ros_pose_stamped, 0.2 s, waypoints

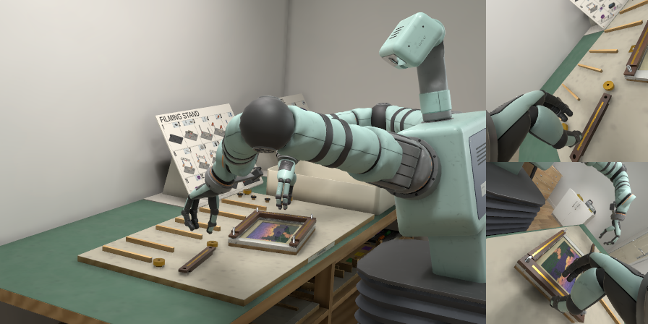R 481 -109 80, -2 1 -100, -20 98 1, 37, tips 12 14 104, 18 63 105, 4 65 105. L 498 270 105, 0 0 -100, -99 10 0, 28, tips 13 -20 105, 18 -60 105, 3 -60 105. Base. Camera -305 1499 560, 49 -85 -20, -86 -50 4
right_pose: {position: {x: 0.4813, y: -0.1088, z: 0.0796}, orientation: {x: 0.101, y: -0.995, z: -0.006, w: 0.009}}
right_gripper: {position: 0.0371}
right_thumb: {thumb_x: 0.0125, thumb_y: 0.0143, thumb_z: 0.1040}
right_index: {index_x: 0.0175, index_y: 0.0635, index_z: 0.1050}
right_middle: {middle_x: 0.0035, middle_y: 0.0646, middle_z: 0.1055}
left_pose: {position: {x: 0.4983, y: 0.2697, z: 0.1047}, orientation: {x: 0.669, y: -0.743, z: -0.001, w: 0.001}}
left_gripper: {position: 0.0279}
left_thumb: {thumb_x: 0.0129, thumb_y: -0.0196, thumb_z: 0.1046}
left_index: {index_x: 0.0178, index_y: -0.0599, index_z: 0.1052}
left_middle: {middle_x: 0.0031, middle_y: -0.0604, middle_z: 0.1050}
base: {forward: 0.0000, left: 0.0000, turn_left: 0.000}

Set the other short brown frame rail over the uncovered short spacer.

right_pose: {position: {x: 0.4764, y: -0.1408, z: 0.1042}, orientation: {x: 0.023, y: -1.000, z: -0.006, w: 0.009}}
right_gripper: {position: 0.0418}
right_thumb: {thumb_x: 0.0125, thumb_y: 0.0117, thumb_z: 0.1040}
right_index: {index_x: 0.0175, index_y: 0.0658, index_z: 0.1049}
right_middle: {middle_x: 0.0036, middle_y: 0.0669, middle_z: 0.1054}
left_pose: {position: {x: 0.5083, y: 0.2634, z: 0.0841}, orientation: {x: 0.740, y: -0.672, z: 0.002, w: -0.001}}
left_gripper: {position: 0.0306}
left_thumb: {thumb_x: 0.0129, thumb_y: -0.0176, thumb_z: 0.1041}
left_index: {index_x: 0.0178, index_y: -0.0609, index_z: 0.1053}
left_middle: {middle_x: 0.0031, middle_y: -0.0607, middle_z: 0.1050}
